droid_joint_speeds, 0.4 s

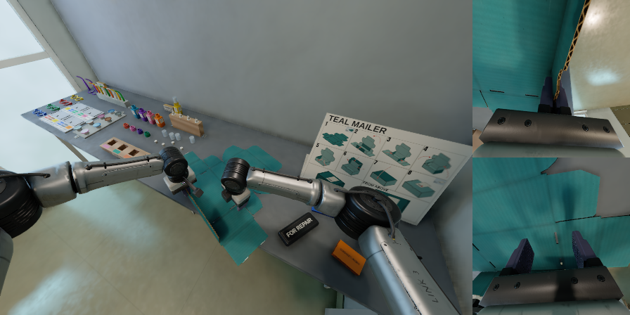R joints 77 16 -85 91 72 -89 126, 534 4 811, 10 2 -99, -78 -62 -9, 68. L joints 98 34 -116 90 97 -69 -88, 571 199 804, 0 0 -100, -63 77 0, 2. Torso joints 202. Head 0 47. Camera 240 0 1351, 68 0 -73, 0 -100 0

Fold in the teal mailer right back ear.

[0.05, 0.26, 0.02, 0.09, -0.11, 0.26, -0.73, 0.37, 0.07, 0.03, -0.08, 0.22, -0.05, 0.06, 0.78, 1.00, 0.001, 0.00, 0.00]
